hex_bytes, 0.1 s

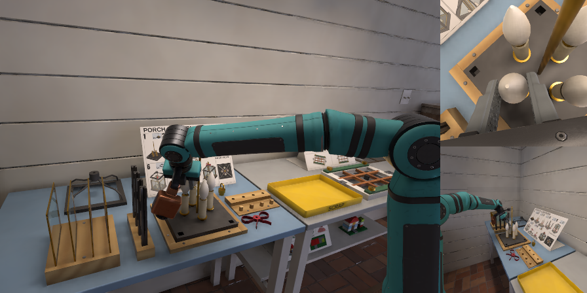R -88 405 781, 5 83 55, 100 -1 -8, 31. Base. Camera 555, 2 31 95, 100 -7 0

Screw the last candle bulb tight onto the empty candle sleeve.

800800800800800800C39800800800
